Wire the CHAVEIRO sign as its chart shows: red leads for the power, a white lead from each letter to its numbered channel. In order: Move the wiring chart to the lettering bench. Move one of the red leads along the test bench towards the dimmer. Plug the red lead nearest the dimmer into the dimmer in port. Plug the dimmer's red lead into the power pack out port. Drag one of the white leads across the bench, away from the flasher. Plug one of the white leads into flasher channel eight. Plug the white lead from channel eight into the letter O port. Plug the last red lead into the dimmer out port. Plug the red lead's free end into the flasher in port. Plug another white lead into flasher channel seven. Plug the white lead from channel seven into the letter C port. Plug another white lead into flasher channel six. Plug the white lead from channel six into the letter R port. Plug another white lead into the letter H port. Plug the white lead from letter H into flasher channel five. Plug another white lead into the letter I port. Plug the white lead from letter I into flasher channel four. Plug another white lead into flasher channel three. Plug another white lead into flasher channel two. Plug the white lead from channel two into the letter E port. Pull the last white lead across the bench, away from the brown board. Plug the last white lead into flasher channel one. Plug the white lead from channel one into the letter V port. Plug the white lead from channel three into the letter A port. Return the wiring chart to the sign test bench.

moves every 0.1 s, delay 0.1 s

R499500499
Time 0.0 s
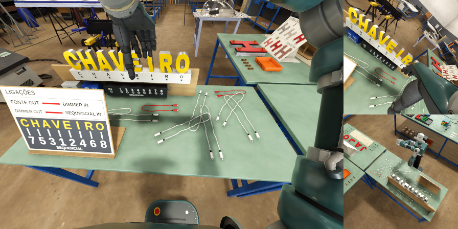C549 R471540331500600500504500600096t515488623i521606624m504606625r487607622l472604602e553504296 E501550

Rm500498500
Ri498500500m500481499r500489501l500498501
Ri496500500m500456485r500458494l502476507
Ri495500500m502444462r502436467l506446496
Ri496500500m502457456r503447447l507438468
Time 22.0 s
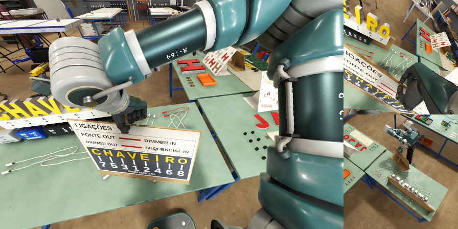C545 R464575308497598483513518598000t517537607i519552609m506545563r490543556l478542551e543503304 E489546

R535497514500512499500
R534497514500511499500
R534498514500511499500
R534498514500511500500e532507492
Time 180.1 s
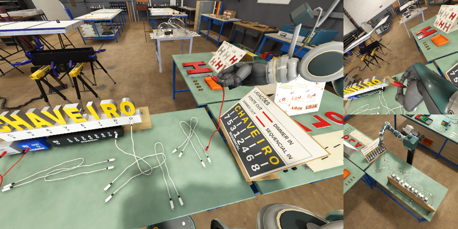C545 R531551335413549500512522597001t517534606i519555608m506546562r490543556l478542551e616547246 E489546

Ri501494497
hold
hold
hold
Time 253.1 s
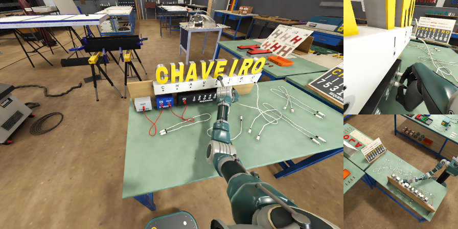C545 R592629410503585553597486518001t516534607i519556609m506545562r490543556l478542551e544615303 E489546

R497499507
R496499507
R497499506t505523485
hold
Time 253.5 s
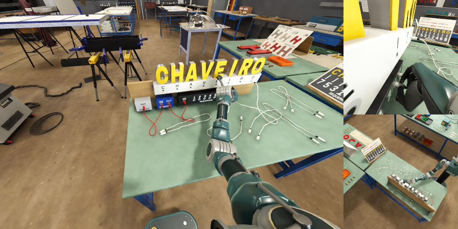C545 R592629412503585553597486518001t515535606i518556609m506545562r490543556l478542551e544614304 E489546

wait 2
R497499503
R498499501
R498498499
R498498497t504518490i504483489
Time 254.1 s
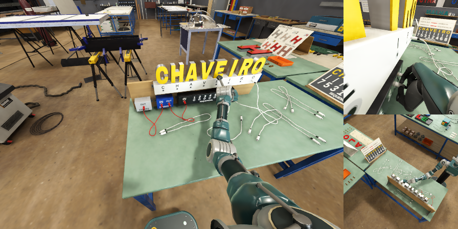C545 R592629411503585553597486518001t515535606i519556609m506545562r490543556l478542551e544614304 E489546

Rt501506497i501494497
R498498497t500499500i500500499
Rt500498500i500501500
Rt500497500i500502499
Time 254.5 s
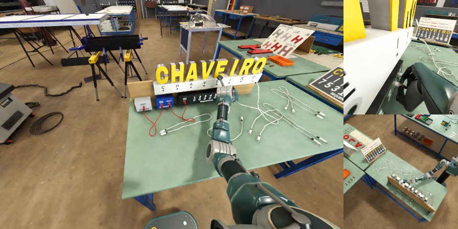C545 R592628410503585553597486518001t515535606i518557609m506545562r490543556l478542551e544615302 E489546

Rt500496500i500502499
Rt500494501i499507499m500499502r500499501l500499501
Rt501495500i499508499m500499506r500500503l500500503
R500499499t502498500i499505500r500499504l500499503
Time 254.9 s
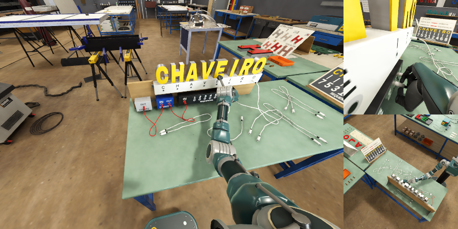C545 R592628410502585553597486519007t515531606i518560608m506545563r490543556l478542551e544615302 E489546

Ri500502500m500500506r500497505l501498506
Rm500500506r500497504
Rm500500505r500498504l500500503
R499498498t501500500m500500504l500500502
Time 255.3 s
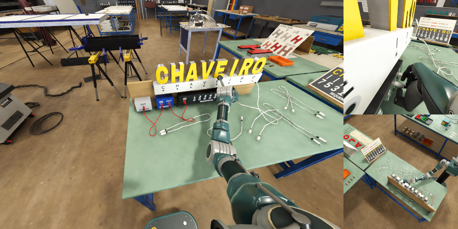C545 R592628410502585553597486518011t517529606i517565608m506544570r490540562l479539557e544615302 E489546

Rr500500502l500500502
R499497496r500500502
R500488488
R501478479r500501501
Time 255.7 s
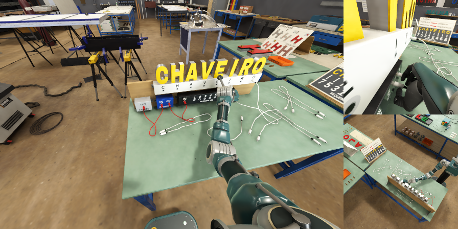C545 R592628409502585553597486518011t518529606i518566608m506544574r490539565l479539559e544615302 E489546

R501472472
R502472468
R503473465
R503474463e506510489
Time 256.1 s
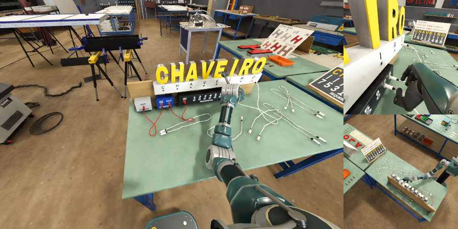C545 R593618399503585553597486518011t518529606i518566608m506544574r490540566l479539560e543619298 E489546

R504476462
R505477462500500499500
R505480463
R504484466
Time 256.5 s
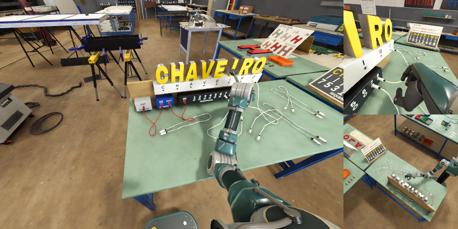C545 R595607383503584553597485518011t518529606i518566608m506544574r490540566l479539560e545624293 E489546

R503491478
hold
hold
hold
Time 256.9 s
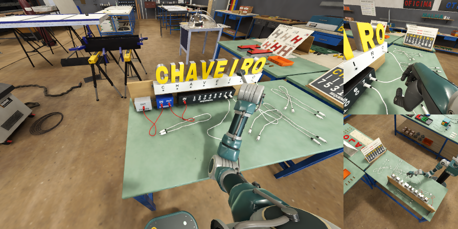C545 R596603374503585553597485518011t518529606i518566608m506544574r490540566l479539560e546626291 E489546

hold
R498496500
R496492503502499500500e507497501
R492486508505498500500e513496501
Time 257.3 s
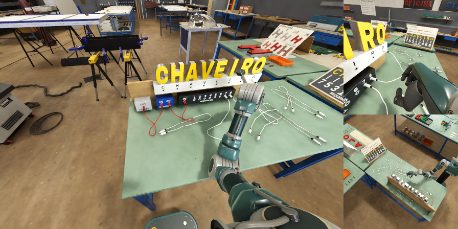C545 R596603374503585553597485518011t518529606i518566608m506544574r490540566l479539560e546625291 E489546

R488481511507498500500e517495502
R482476515508498500500e520492504
R477474517509497501500e524489504
R473474518510496502500e528487503
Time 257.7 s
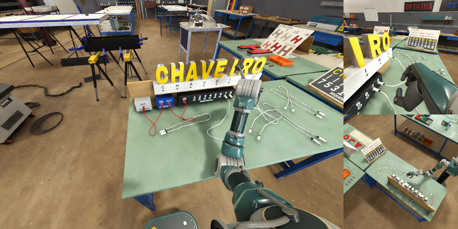C545 R591595380502580560597483519011t518529606i518566608m506544574r490540566l479539560e552623292 E489546

R470477517510496503500e532485502
R467482516508496503500e535482501
R466491513506496504500e537479500
R468501510504496505500e539478497
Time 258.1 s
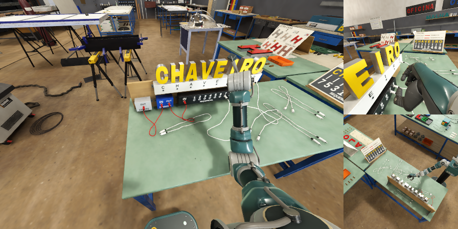C545 R579586389497571571596483521011t518529606i518566608m506544574r490540566l479539560e565617292 E489546

R474512506502498506500e539476495
R481523501499501506500e539473493
R491533495496503506500e538471491
R502540490494506506500e537470488
